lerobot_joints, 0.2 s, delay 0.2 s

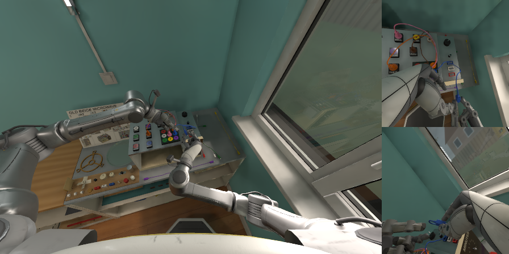R joints 18 10 -70 100 -66 -93 159, 528 21 1125, 91 34 -23, 38 -91 17, 1, tips 16 38 134, 17 62 135, 7 48 69, -11 47 61. L joints 48 55 -55 121 75 -62 110, 552 74 1145, -37 -78 -52, -68 -15 71, 21, tips 14 -24 134, 16 -77 135, 7 -47 80, -10 -44 71. Torso joints 940. Base. Head 0 49. Camera 134 2 1636, 66 0 -75, 0 -100 0
{"right_j1.pos": 18.4, "right_j2.pos": 9.6, "right_j3.pos": -70.1, "right_j4.pos": 100.0, "right_j5.pos": -65.9, "right_j6.pos": -93.5, "right_j7.pos": 158.6, "right_grip.pos": 1, "right_thumb_x.pos": 16.5, "right_thumb_y.pos": 37.8, "right_thumb_z.pos": 134.1, "right_index_x.pos": 17.2, "right_index_y.pos": 61.7, "right_index_z.pos": 135.4, "right_middle_x.pos": 7.0, "right_middle_y.pos": 48.4, "right_middle_z.pos": 68.7, "right_ring_x.pos": -10.8, "right_ring_y.pos": 46.8, "right_ring_z.pos": 61.2, "left_j1.pos": 48.2, "left_j2.pos": 55.3, "left_j3.pos": -54.8, "left_j4.pos": 121.4, "left_j5.pos": 75.3, "left_j6.pos": -62.1, "left_j7.pos": 110.3, "left_grip.pos": 21, "left_thumb_x.pos": 14.3, "left_thumb_y.pos": -24.4, "left_thumb_z.pos": 134.0, "left_index_x.pos": 16.4, "left_index_y.pos": -77.2, "left_index_z.pos": 135.1, "left_middle_x.pos": 7.2, "left_middle_y.pos": -47.0, "left_middle_z.pos": 80.1, "left_ring_x.pos": -10.5, "left_ring_y.pos": -43.6, "left_ring_z.pos": 71.5, "t1.pos": 940.2, "forward.pos": 0.0, "left.pos": 0.0, "turn_left.pos": 0.0, "pan.pos": 0.0, "tilt.pos": 48.7}

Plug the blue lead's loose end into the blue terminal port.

{"right_j1.pos": 18.4, "right_j2.pos": 9.6, "right_j3.pos": -70.1, "right_j4.pos": 100.0, "right_j5.pos": -65.9, "right_j6.pos": -93.4, "right_j7.pos": 158.6, "right_grip.pos": 0, "right_thumb_x.pos": 18.5, "right_thumb_y.pos": 44.8, "right_thumb_z.pos": 132.1, "right_index_x.pos": 18.3, "right_index_y.pos": 54.0, "right_index_z.pos": 132.8, "right_middle_x.pos": 6.8, "right_middle_y.pos": 47.9, "right_middle_z.pos": 68.3, "right_ring_x.pos": -10.7, "right_ring_y.pos": 46.1, "right_ring_z.pos": 60.6, "left_j1.pos": 48.4, "left_j2.pos": 54.6, "left_j3.pos": -55.1, "left_j4.pos": 121.3, "left_j5.pos": 74.6, "left_j6.pos": -62.3, "left_j7.pos": 110.8, "left_grip.pos": 16, "left_thumb_x.pos": 15.3, "left_thumb_y.pos": -28.4, "left_thumb_z.pos": 134.0, "left_index_x.pos": 16.4, "left_index_y.pos": -73.2, "left_index_z.pos": 135.1, "left_middle_x.pos": 7.1, "left_middle_y.pos": -47.1, "left_middle_z.pos": 80.3, "left_ring_x.pos": -10.5, "left_ring_y.pos": -43.9, "left_ring_z.pos": 71.1, "t1.pos": 940.2, "forward.pos": 0.0, "left.pos": 0.0, "turn_left.pos": 0.0, "pan.pos": -0.1, "tilt.pos": 48.7}
